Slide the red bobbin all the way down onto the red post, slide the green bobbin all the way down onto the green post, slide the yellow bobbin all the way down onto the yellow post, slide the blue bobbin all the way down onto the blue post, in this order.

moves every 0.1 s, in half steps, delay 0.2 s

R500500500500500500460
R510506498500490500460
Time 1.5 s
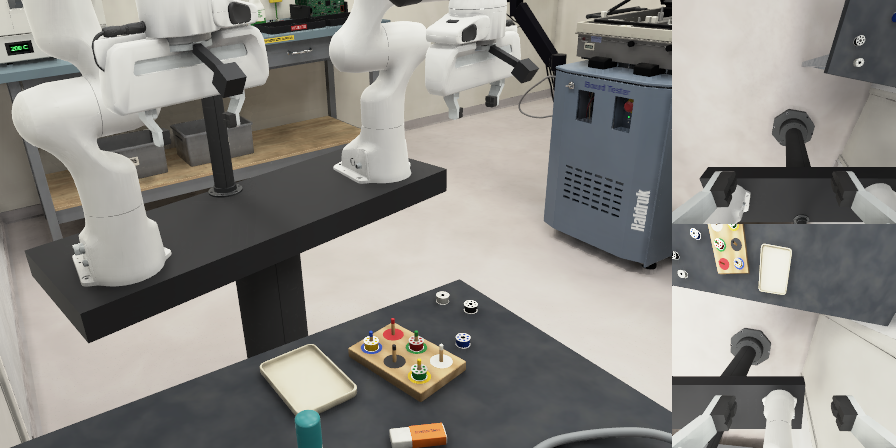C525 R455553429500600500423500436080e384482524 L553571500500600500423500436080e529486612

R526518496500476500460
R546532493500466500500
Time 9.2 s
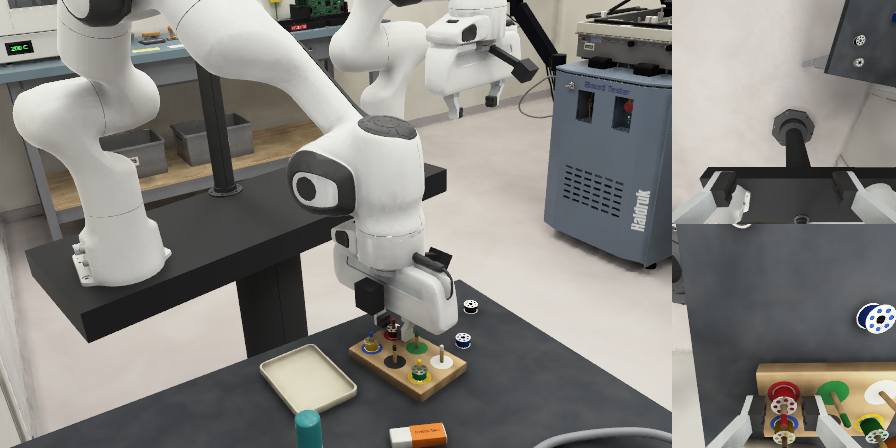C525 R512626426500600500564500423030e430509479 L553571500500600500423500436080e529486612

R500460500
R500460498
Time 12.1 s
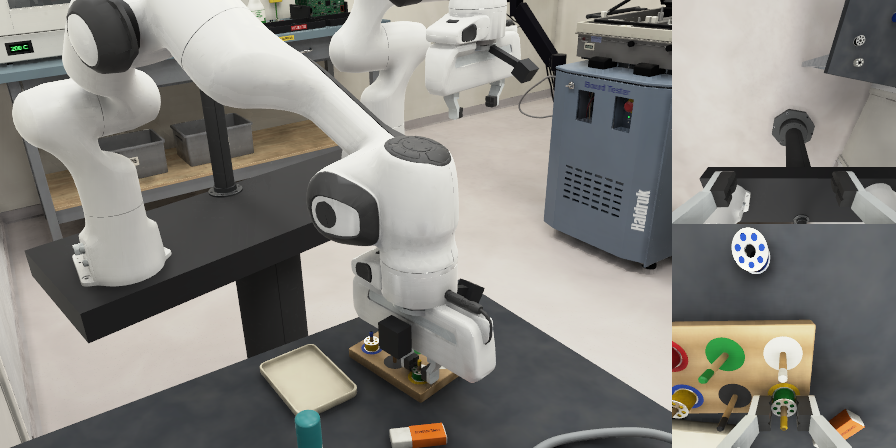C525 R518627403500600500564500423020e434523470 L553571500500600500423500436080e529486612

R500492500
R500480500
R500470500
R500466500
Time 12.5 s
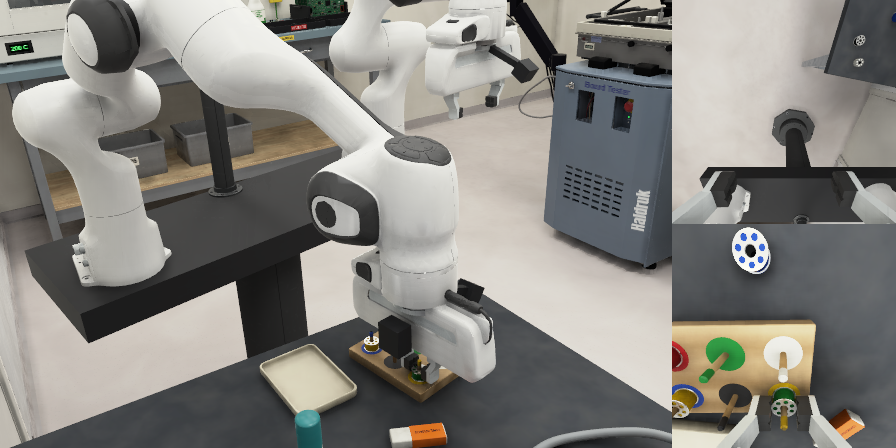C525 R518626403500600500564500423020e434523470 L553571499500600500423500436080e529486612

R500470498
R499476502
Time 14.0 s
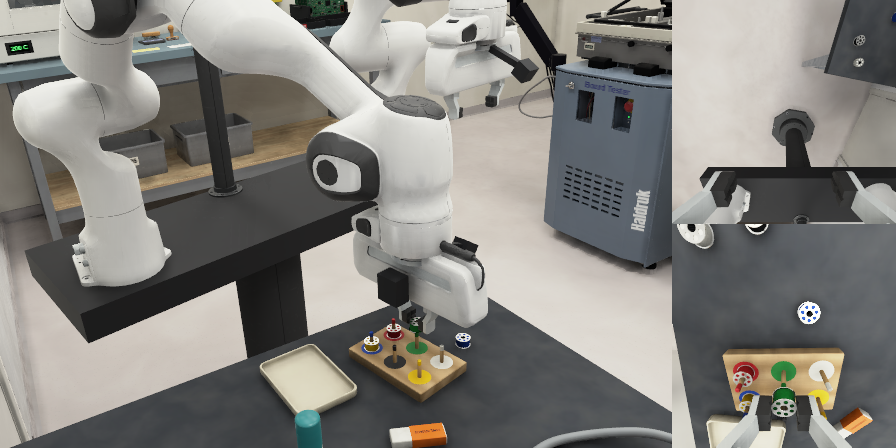C525 R519619418500600500564500423020e432513477 L553571500500600500423500436080e529486612

R500512500
R500520500
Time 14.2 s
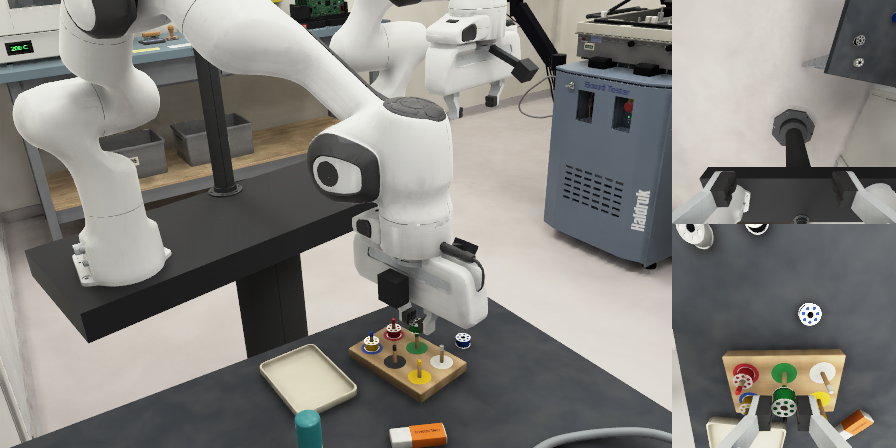C525 R520620418500600500564500423020e432513477 L553571500500600500423500436080e529486612

R500526500
R500524500
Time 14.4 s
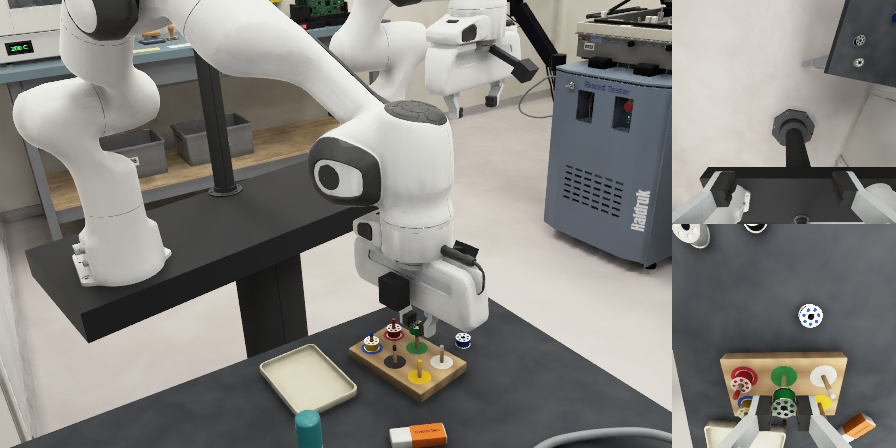C525 R520621418500600500564500423020e433514476 L553571500500600500423500436080e529486612

R500518500
R502512500
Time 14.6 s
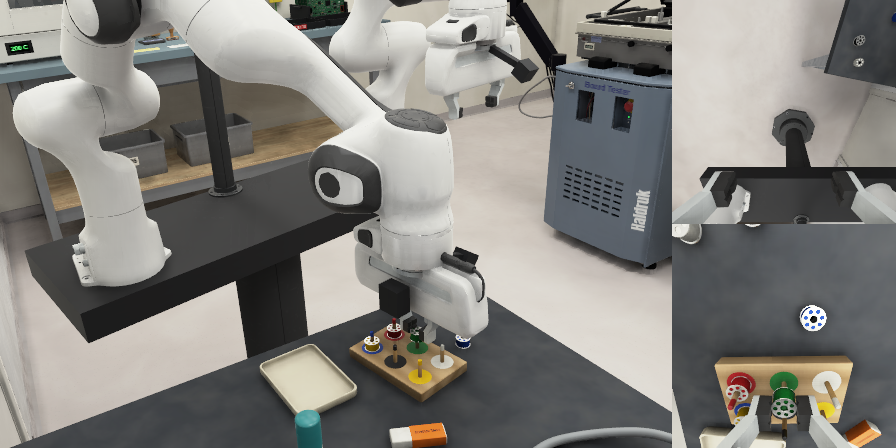C525 R520624418500600500564500423020e433515476 L553571500500600500423500436080e529486612

R500508500500500500510
hold
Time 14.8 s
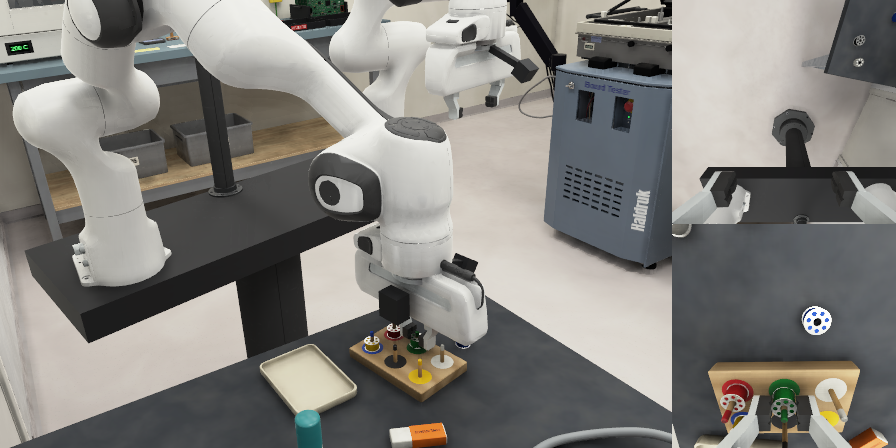C525 R520626418500600500564500423020e434516476 L553571500500600500423500436080e529486612

hold
hold
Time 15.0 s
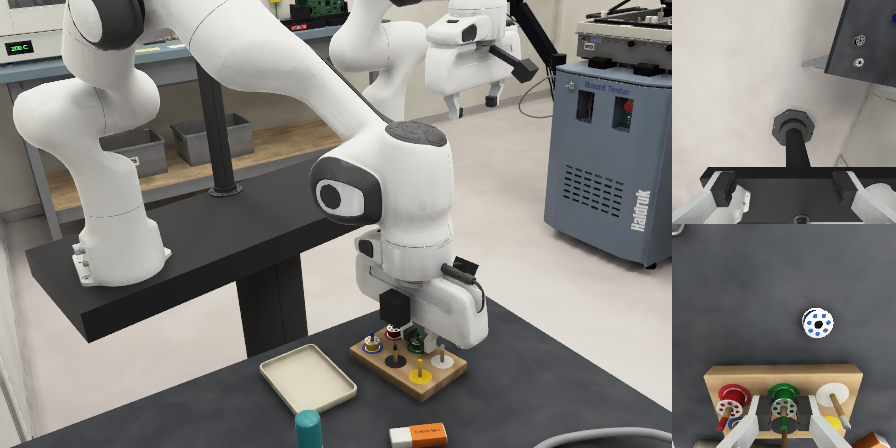C525 R520627418500600500564500423020e434516475 L553571500500600500423500436080e529486612

hold
hold
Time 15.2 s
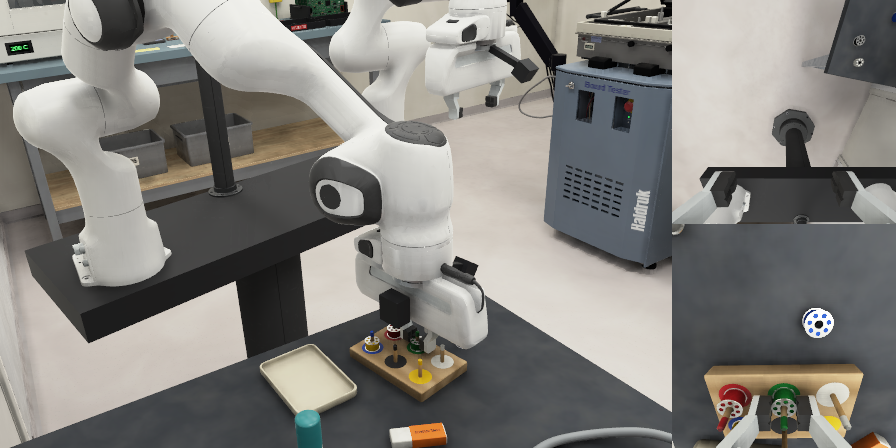C525 R520627418500600500564500423020e434516475 L553571500500600500423500436080e529486612

hold
hold
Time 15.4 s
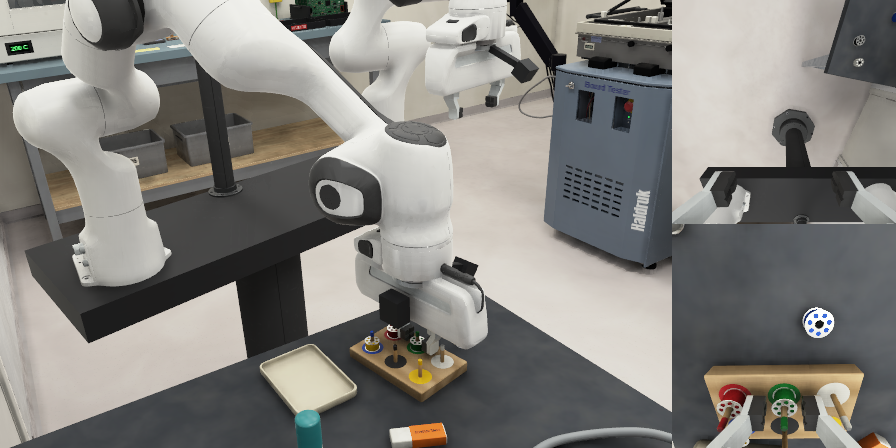C525 R520627418500600500564500423030e434516475 L553571500500600500423500436080e529486612

R500488500
R500472500
R500460500
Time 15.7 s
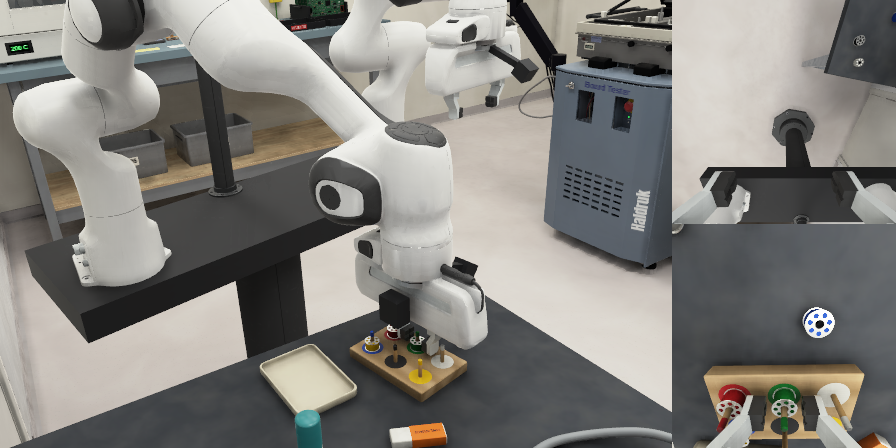C525 R520627418500600500564500423030e434516475 L553571500500600500423500436080e529486612

R498458500
R482468500
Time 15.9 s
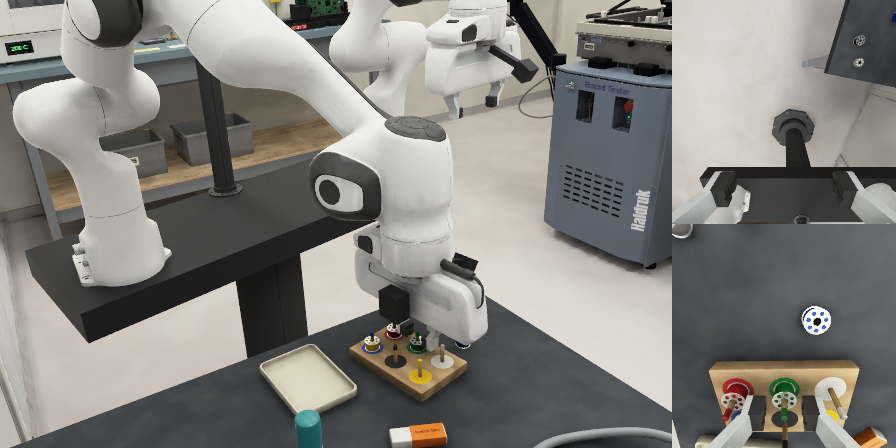C525 R520624418500600500564500423030e433515476 L553571500500600500423500436080e529486612

R461478501
R441494504
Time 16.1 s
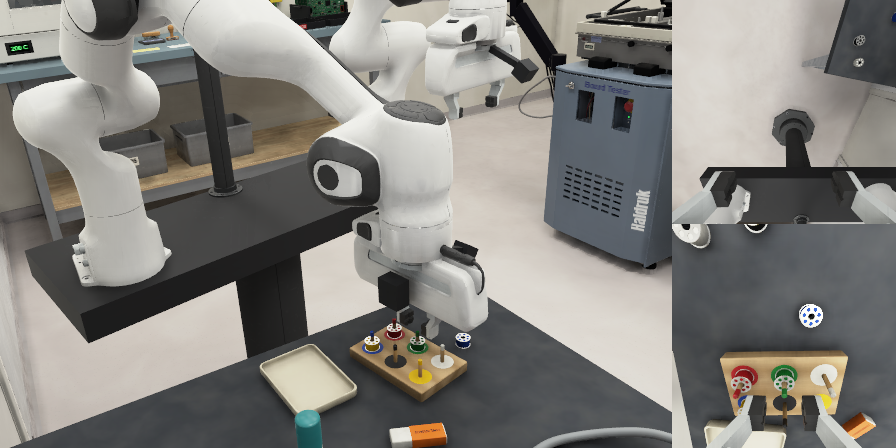C525 R519619418500600500564500423030e432513477 L553571500500600500423500436080e529486612

R435504503
R450512504
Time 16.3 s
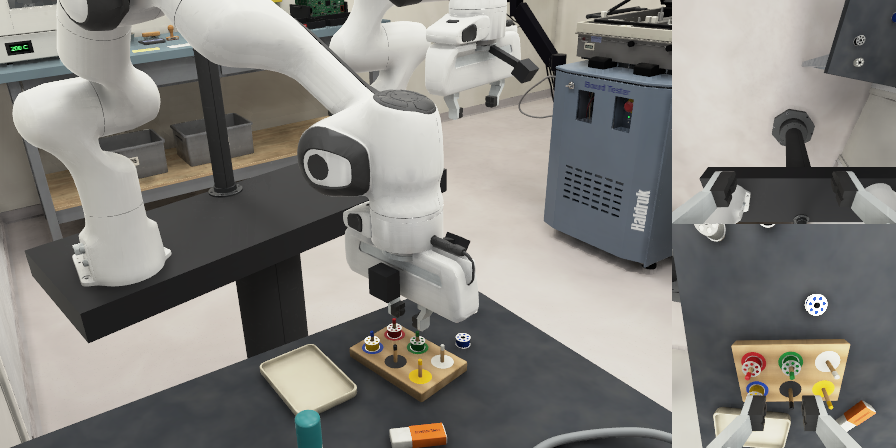C525 R515617418500600500564500423030e429509478 L553571500500600500423500436080e529486612

R472514503
R490510502
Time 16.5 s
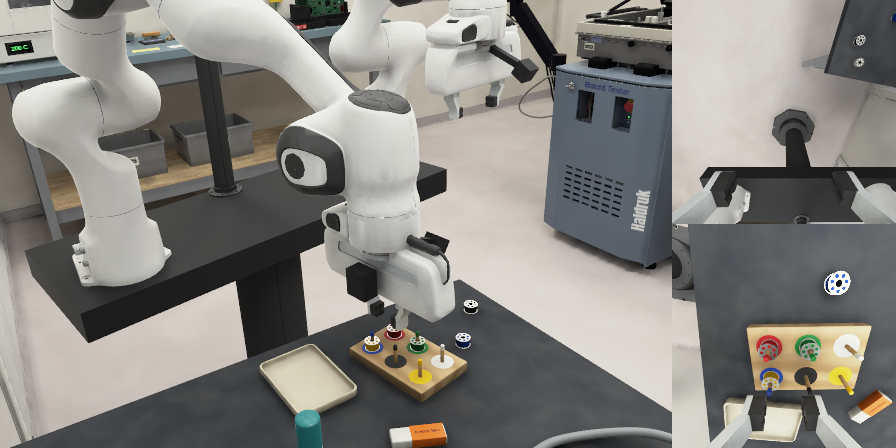C525 R508617419501600500564499423030e426506479 L553571500500600500423500436080e529486612

L500500500
hold
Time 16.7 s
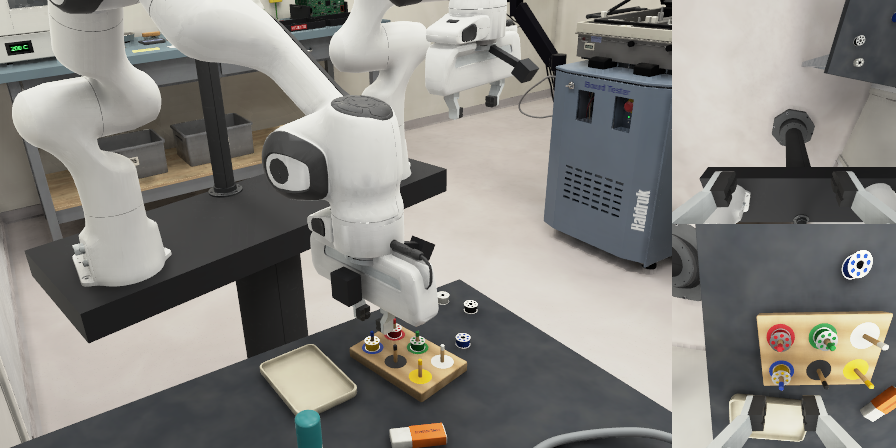C525 R505619419501600500564499423030e424505479 L553571500500600500423500436080e529486612

R500500500
R500502500
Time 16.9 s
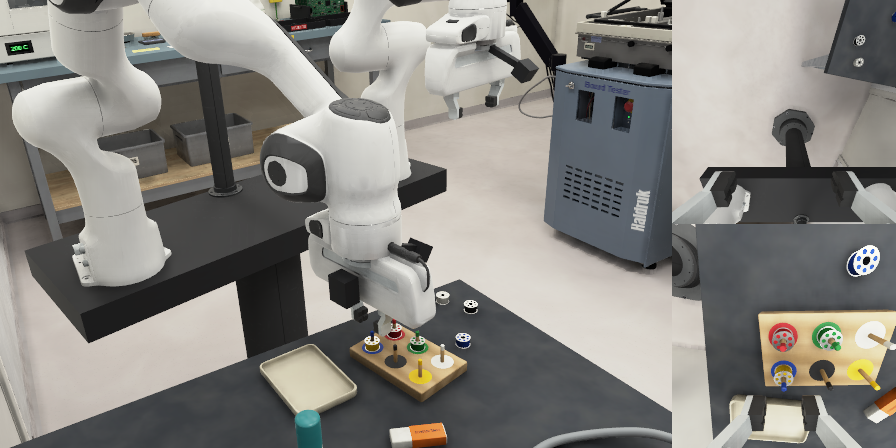C525 R504619419500600500564500423030e424505479 L553571499500600500423500436080e529486612

R500514500 L500500500
R500526502
